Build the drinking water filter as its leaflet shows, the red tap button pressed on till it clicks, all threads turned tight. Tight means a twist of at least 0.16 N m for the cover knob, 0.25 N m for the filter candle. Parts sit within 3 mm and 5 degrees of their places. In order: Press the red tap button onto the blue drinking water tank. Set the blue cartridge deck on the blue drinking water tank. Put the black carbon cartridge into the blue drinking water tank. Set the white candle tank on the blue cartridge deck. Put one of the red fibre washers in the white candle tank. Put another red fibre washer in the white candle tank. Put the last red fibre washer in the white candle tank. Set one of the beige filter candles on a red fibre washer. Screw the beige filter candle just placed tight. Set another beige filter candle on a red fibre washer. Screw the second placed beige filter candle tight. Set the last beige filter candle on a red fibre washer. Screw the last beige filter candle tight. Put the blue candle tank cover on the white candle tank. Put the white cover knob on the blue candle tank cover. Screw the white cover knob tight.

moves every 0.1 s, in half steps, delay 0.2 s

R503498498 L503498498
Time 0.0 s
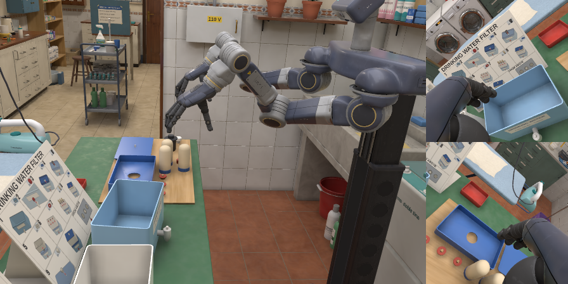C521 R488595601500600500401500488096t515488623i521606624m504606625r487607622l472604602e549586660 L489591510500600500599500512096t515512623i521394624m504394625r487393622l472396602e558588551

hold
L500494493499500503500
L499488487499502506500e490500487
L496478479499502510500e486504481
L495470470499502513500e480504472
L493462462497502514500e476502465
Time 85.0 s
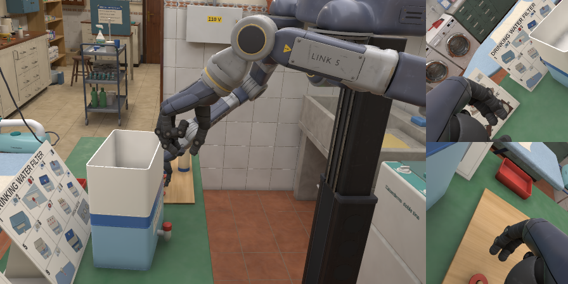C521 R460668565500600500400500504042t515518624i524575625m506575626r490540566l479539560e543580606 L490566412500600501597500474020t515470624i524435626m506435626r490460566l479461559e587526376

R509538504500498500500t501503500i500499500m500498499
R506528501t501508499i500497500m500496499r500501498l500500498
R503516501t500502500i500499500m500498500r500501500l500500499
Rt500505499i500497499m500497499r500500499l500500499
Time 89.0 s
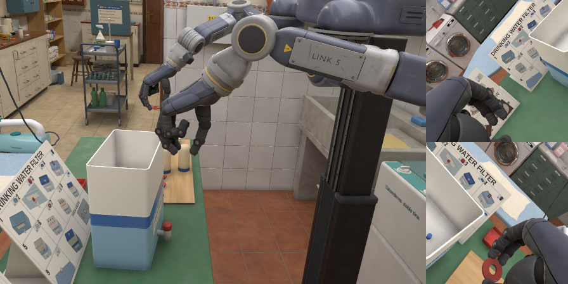C521 R458590548500600500403500474025t516527624i524567625m506567625r490542557l479541552e527518621 L490566412500600501597500474020t515470624i524435626m506435626r490460566l479461559e587526376

R485536404498492501500e412542439 Le500502500
R485538404498492501500e420542432
R483536405501492502500e426540423
R483536405501492502500e435542423
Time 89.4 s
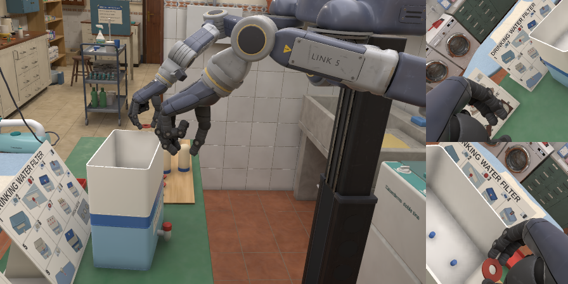C521 R454598526501600500405501468025t516527624i524567625m506567625r490542557l479541552e506527610 L491566412500600501597500474020t515470624i524435626m506435626r490460566l479461559e588526376

R483538405498490501500e444538417
R485538404498490501500e451532418
R483536405498492501500e458530413
R484538406500492500500e465532411
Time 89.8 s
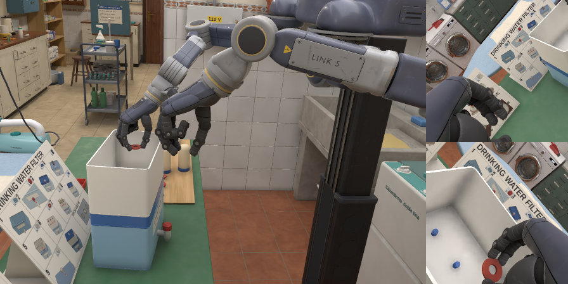C521 R450607504501600500408501462025t516527624i524567625m506567625r490542557l479541552e492535592 L491566412500600501597500474020t515470624i524435626m506435626r490460566l479461559e588527376

R484540411499492503500e474532413
R487548430499492503500
R492552453498494501500
R495544477498496501500
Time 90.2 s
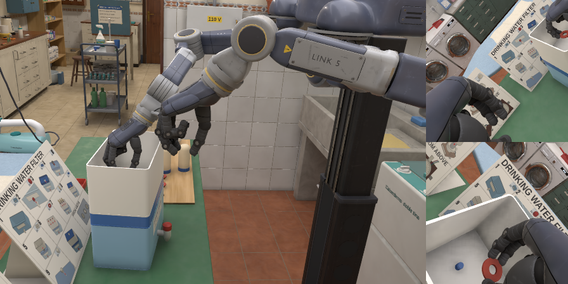C521 R446616484500600501410501456025t516527624i524567625m506567625r490542557l479541552e484542572 L491566412500600501597500474020t515470624i524435626m506435626r490460566l479461559e588527376

R499532494498496501500
R502518503
hold
hold
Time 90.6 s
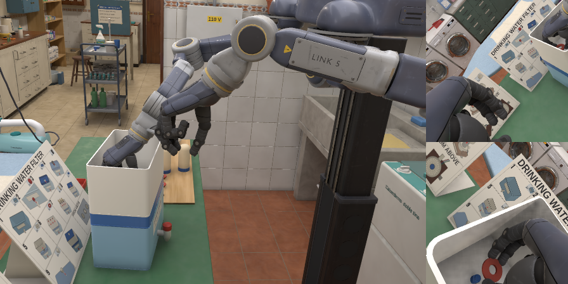C521 R445626478501600500412501453025t516527624i524567625m506567625r490542557l479541552e484548565 L491566412500600501597500474020t515470624i524435626m506435626r490460566l479461559e588527376

R501498502
hold
R504506502
R507516503e500504493
